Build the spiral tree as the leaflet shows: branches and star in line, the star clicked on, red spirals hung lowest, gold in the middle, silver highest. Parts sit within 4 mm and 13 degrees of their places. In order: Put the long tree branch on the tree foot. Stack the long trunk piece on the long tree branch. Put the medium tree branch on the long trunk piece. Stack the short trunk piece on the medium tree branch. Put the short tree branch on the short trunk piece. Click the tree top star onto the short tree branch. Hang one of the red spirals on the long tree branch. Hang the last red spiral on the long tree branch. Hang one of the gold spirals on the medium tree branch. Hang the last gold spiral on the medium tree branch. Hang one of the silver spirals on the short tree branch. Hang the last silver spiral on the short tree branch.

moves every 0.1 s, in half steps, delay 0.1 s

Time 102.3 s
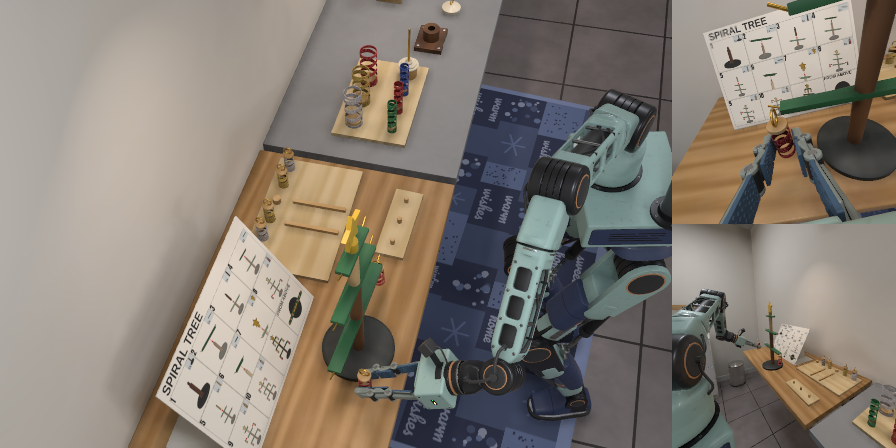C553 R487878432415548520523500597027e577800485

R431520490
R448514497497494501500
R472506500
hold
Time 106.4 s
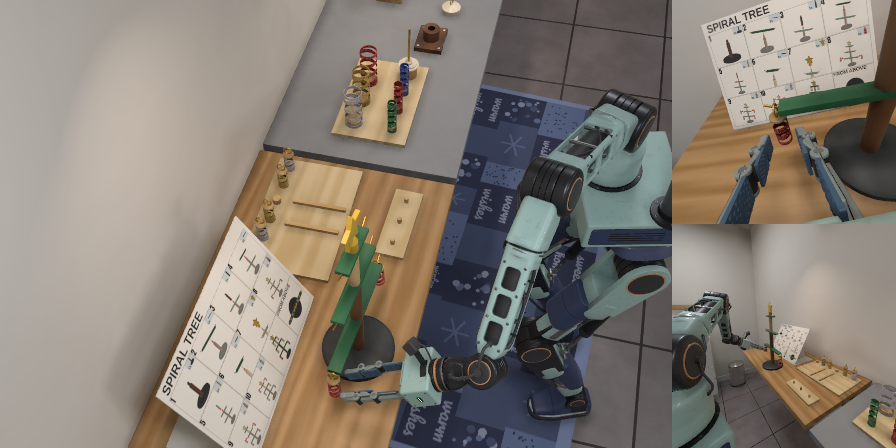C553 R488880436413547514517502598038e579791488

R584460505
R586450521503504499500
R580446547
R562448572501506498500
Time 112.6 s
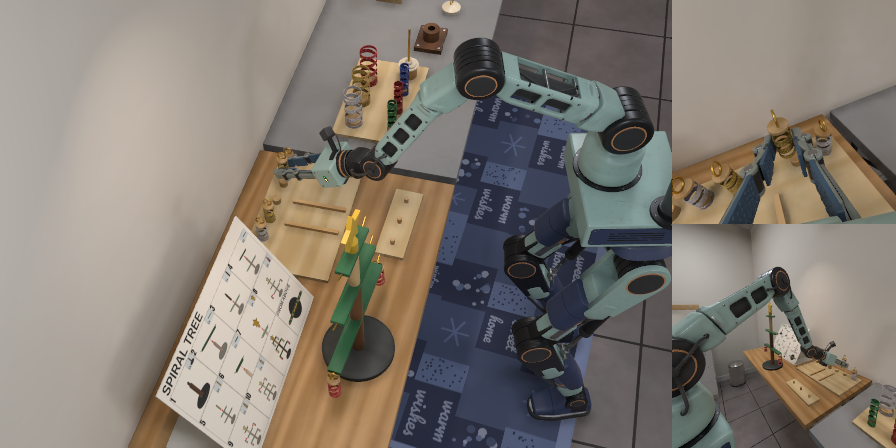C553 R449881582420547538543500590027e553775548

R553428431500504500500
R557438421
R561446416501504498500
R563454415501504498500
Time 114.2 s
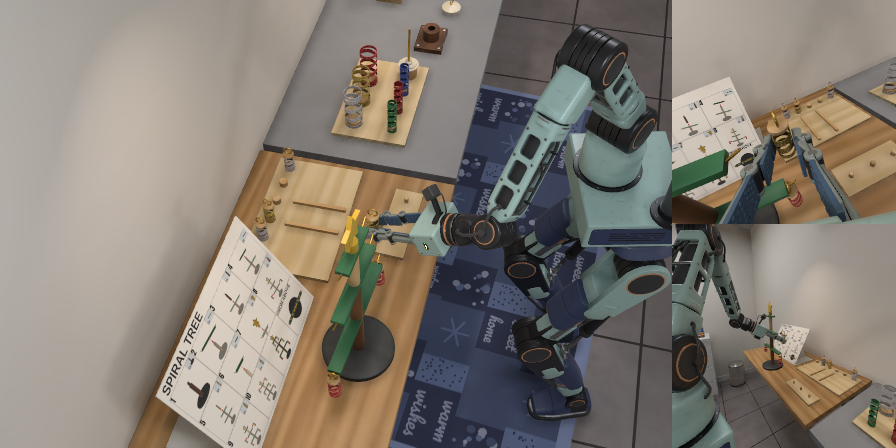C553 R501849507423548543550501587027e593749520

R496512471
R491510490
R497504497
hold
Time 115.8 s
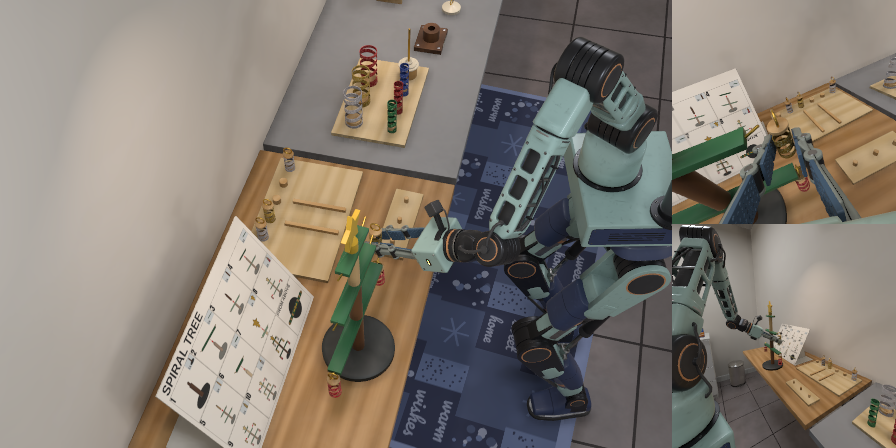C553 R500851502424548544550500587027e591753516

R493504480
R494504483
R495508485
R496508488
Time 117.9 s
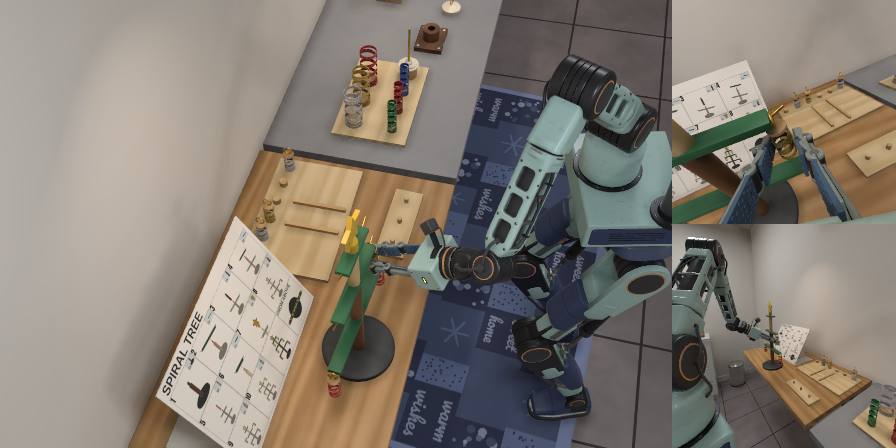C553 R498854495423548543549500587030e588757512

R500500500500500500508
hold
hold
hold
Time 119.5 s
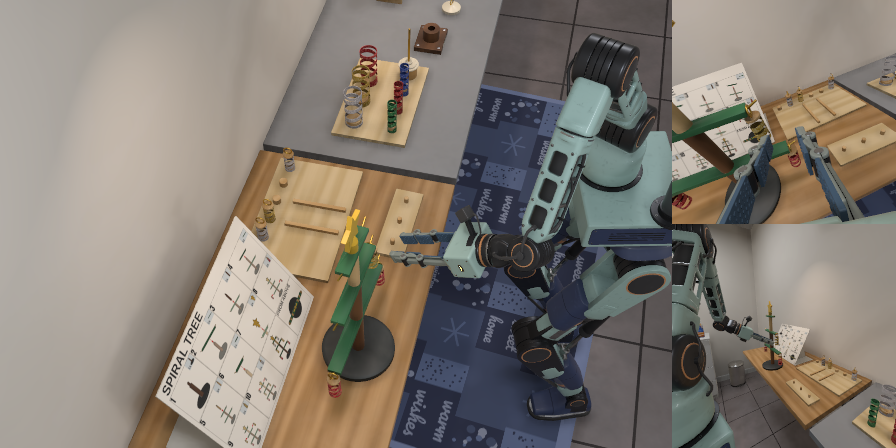C553 R511852503421547539545500589038e596749519

R436532587500492500500
R432534585500492500500
R428538584500492500500
R426540578500492500500
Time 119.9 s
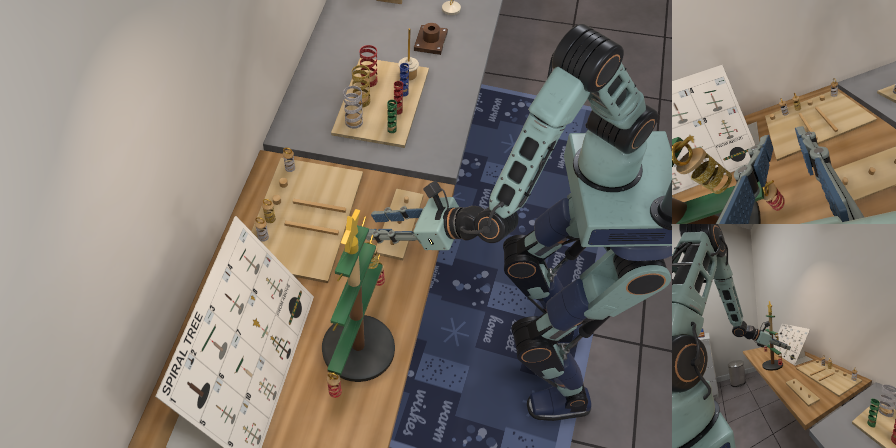C553 R496860522419547535540500592038e587751523

R426542574500492500500
R423544571500492500500
R422548568499492502500
R421552564499492502500
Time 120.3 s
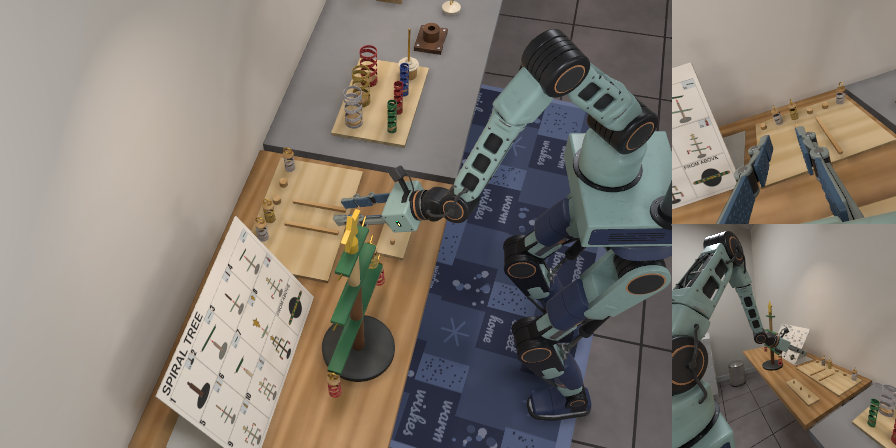C553 R480869539418547531535500594038e573759528

R418556560500490500500
R419558554500490500500
R419562548499492502500
R425562537499494502500
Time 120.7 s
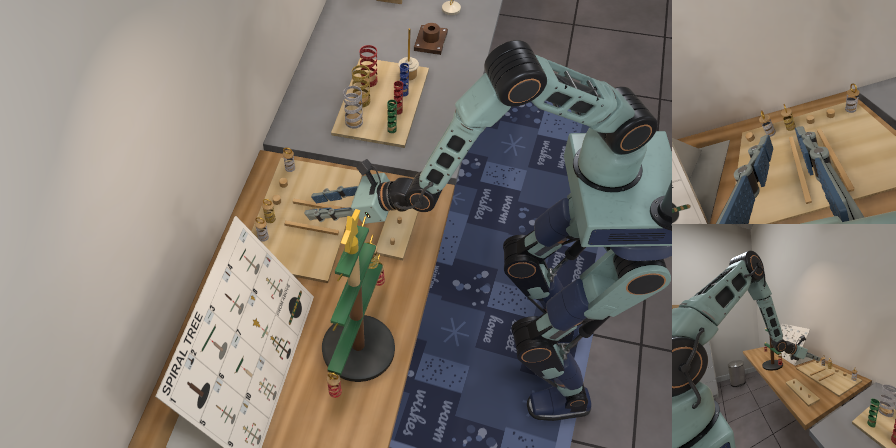C553 R462882552416547526529500596038e558772535

R438552525
R455540517
R472524506499498502500
hold
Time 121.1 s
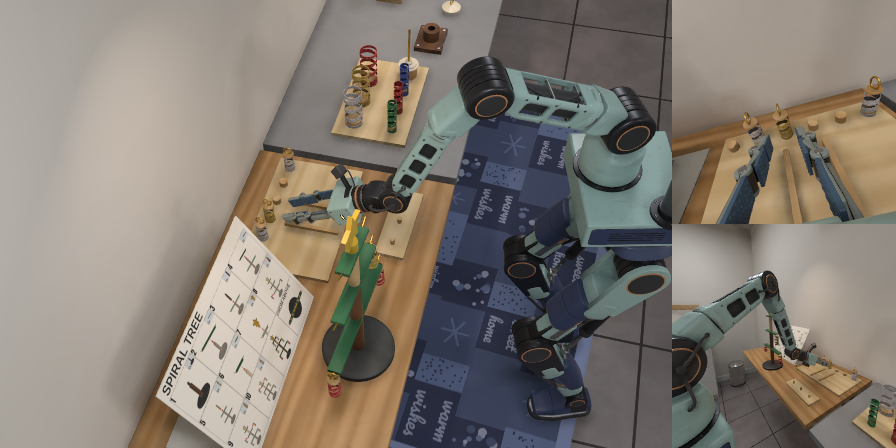C553 R451893557415547524528500596038e551783538

R496500499500498500500
hold
R500500500
R490506503
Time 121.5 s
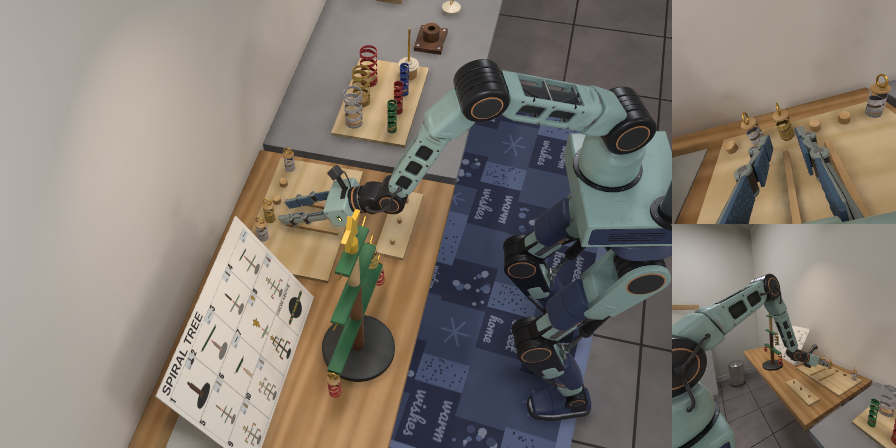C553 R450893557415547523526500596038e551783539

R474514507
R461522512500502500500
R454524514
R457522511
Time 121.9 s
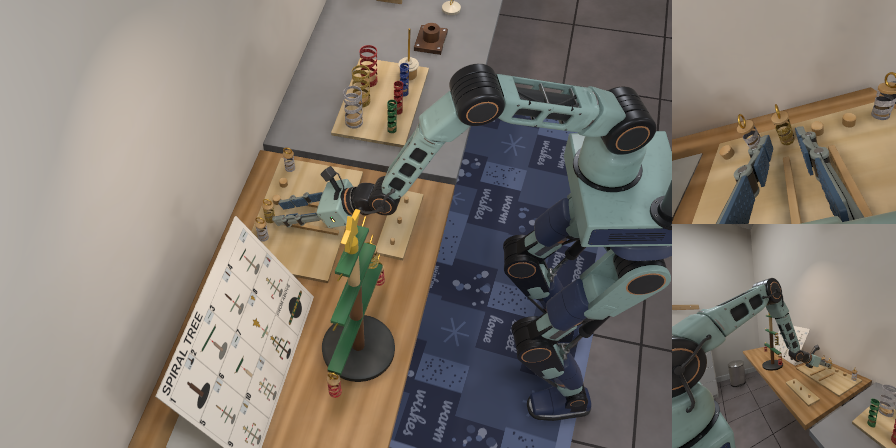C553 R444897559415547524527500596038e547789540

R466518510
R478512506
R490506503
hold
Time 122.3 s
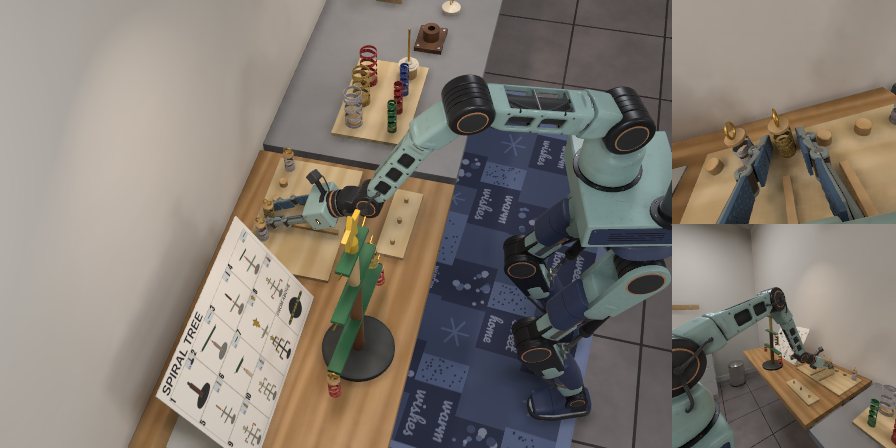C553 R437900561415547524527500596038e545794541

hold
R500500500500500500485
hold
hold
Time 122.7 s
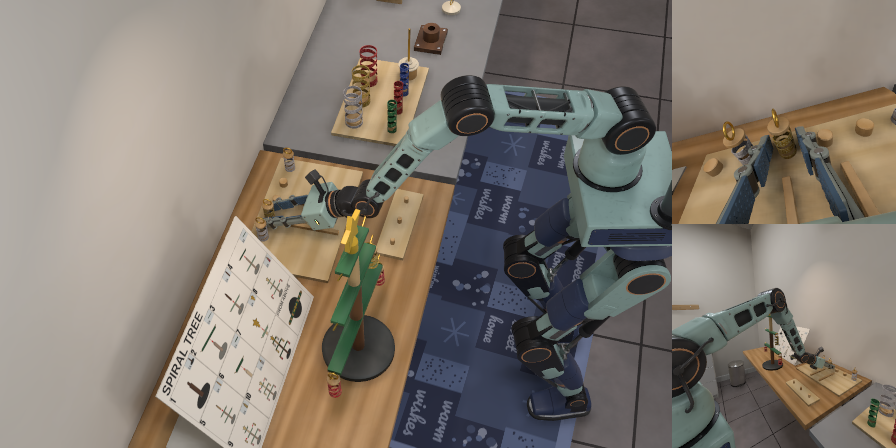C553 R437900561415547524527500596031e545794541

hold
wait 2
R500500500500500500494
hold
hold
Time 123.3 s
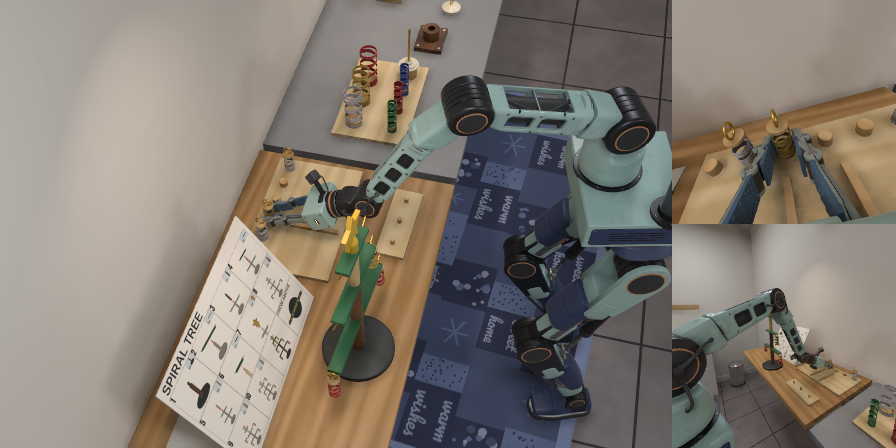C553 R437900561415547524527500596027e545794541

hold
hold
R500482500
R502464501
R509452495500502500500
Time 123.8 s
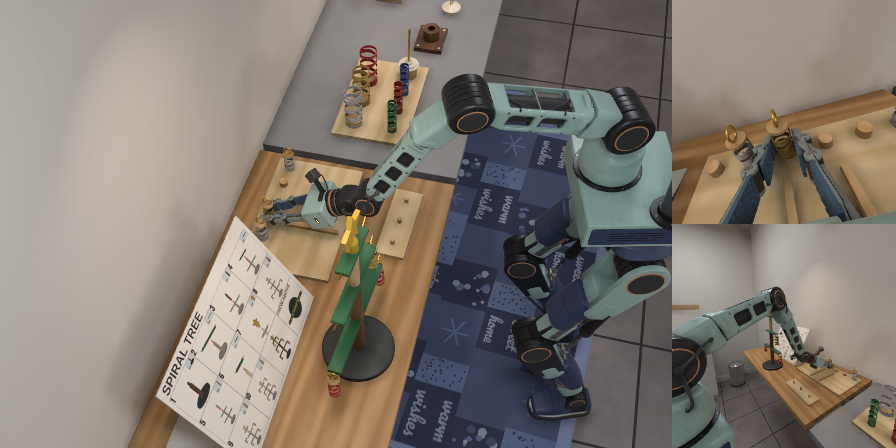C553 R437897561415547524527500596027e546791541

R518448488500504500500
R532432478500506500500
R548418472500506500500
R559414465500506500500
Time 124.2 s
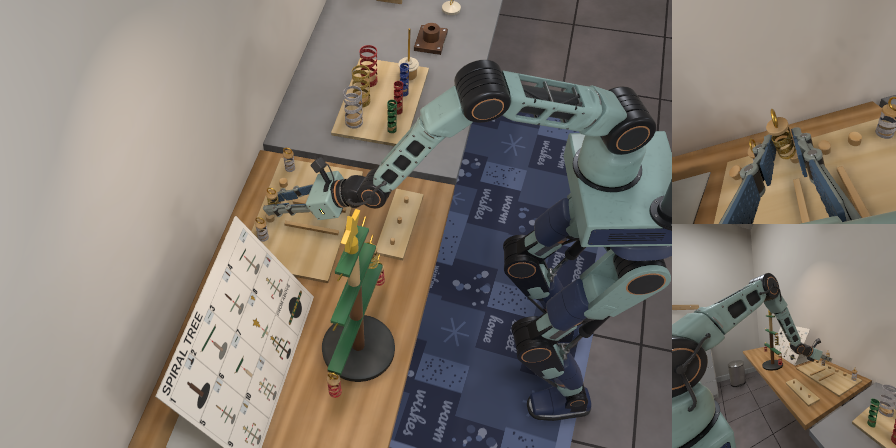C553 R444882556416547527530500595027e554778536

R566414459500506500500e570422459
R571416455
R573422451
R574428449
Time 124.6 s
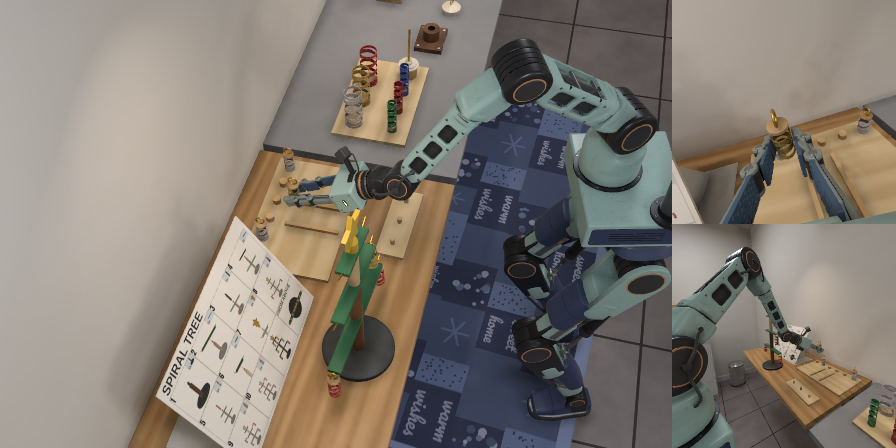C553 R459864547416547528532501595027e571760530

R577430446
R578432445
R577436442
R572438438
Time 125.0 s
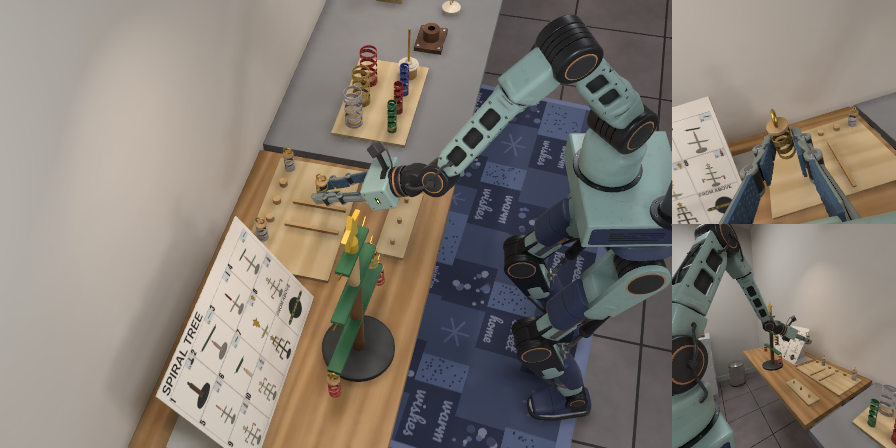C553 R477848534416547528532501595027e589748529

R572440432
R570440426
R567444423
R562450415
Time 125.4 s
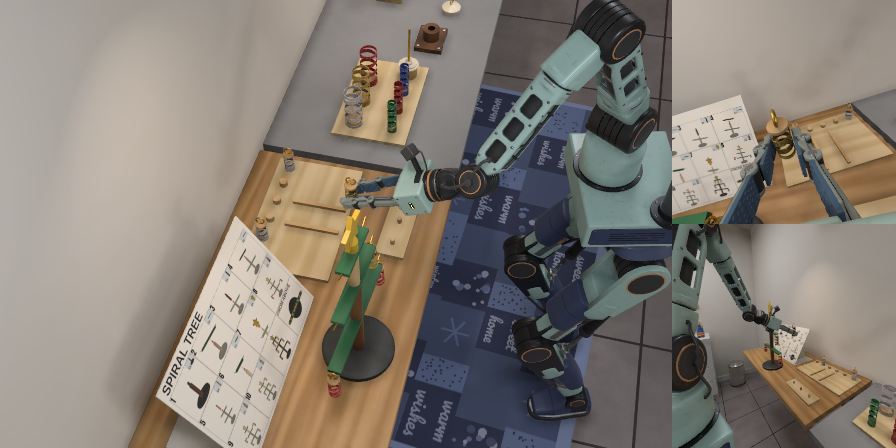C553 R492835519416547528532501595027e604741532

R556456406502502501500
R551466398
R542476392501502498500
R534488387
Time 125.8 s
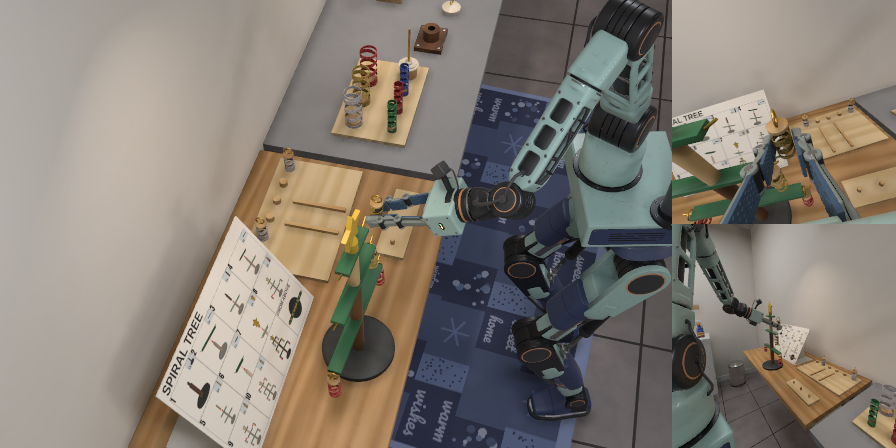C553 R503827497417547530534500594027e608741528

R523500387
R514510383498500499500
R504520386
R493530388500500500500
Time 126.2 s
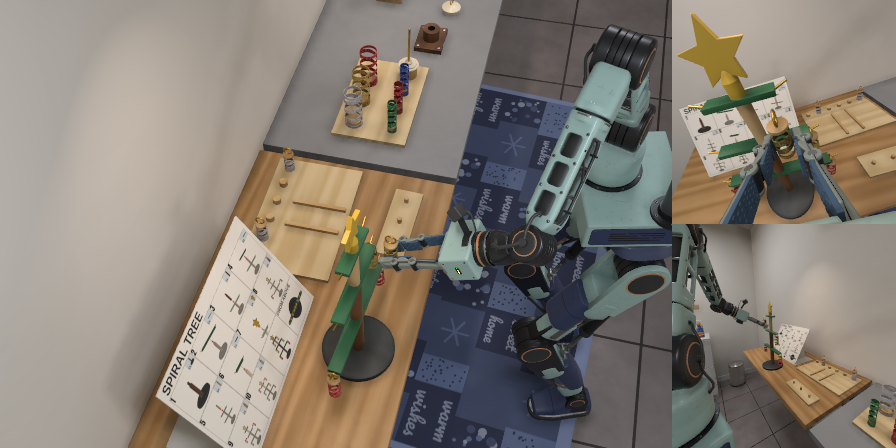C553 R506829472418548530535500594027e603748514

R481538389500500500500
R469546398
R458550406
R440554418499498502500
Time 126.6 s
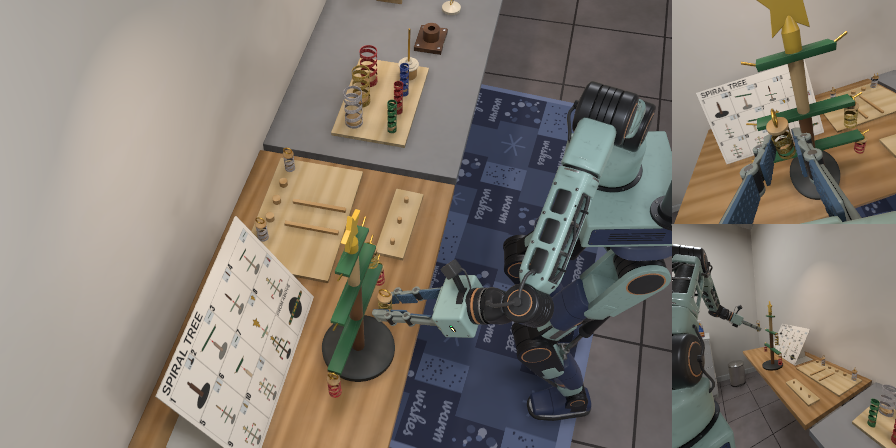C553 R500839449418548532536499593027e595766496

R425554434
R413550459
R412540483
R426526497
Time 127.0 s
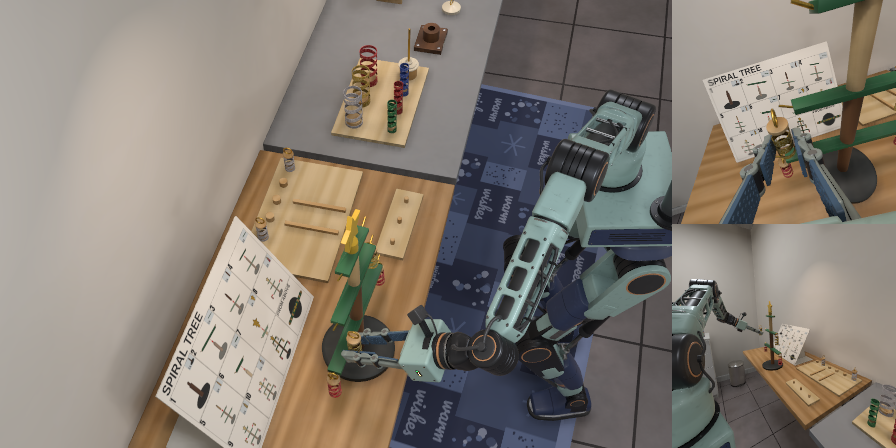C553 R483850439418548532536499593027e584787487

R447516505
R473504504
R488500502499498502500
hold
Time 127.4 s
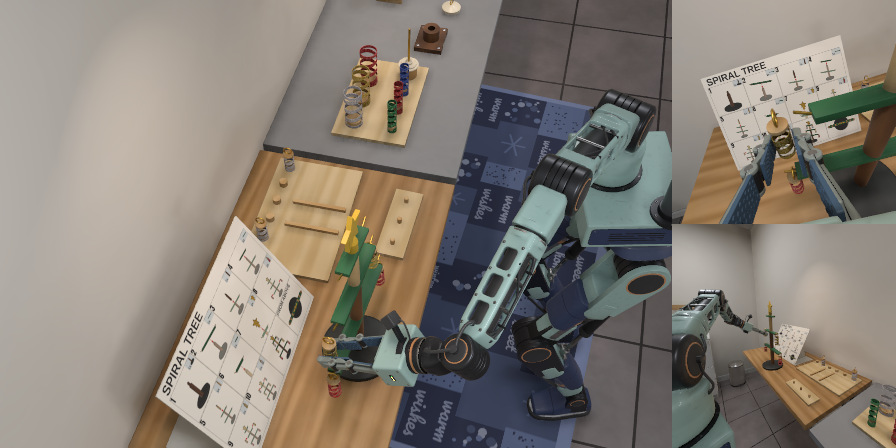C553 R476852439418548531535500594027e581791487

hold
hold
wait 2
R508498512
R515498521
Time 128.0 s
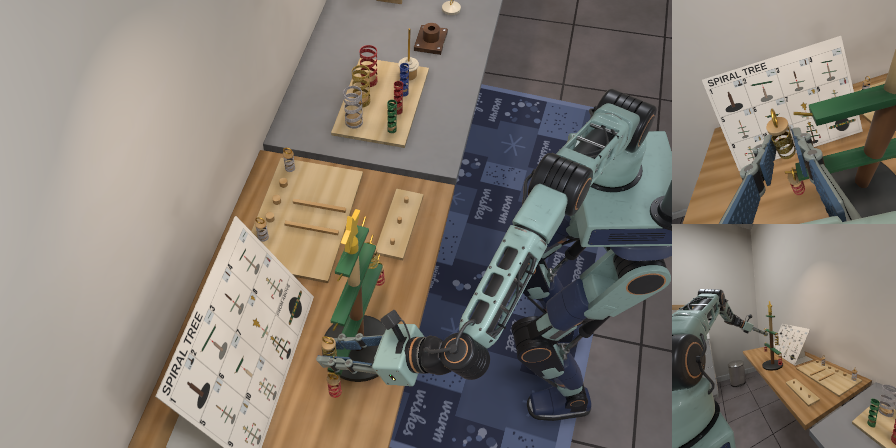C553 R476852440417547531535500594027e581789487

R516498524
R509502521
R504506517
R503510514
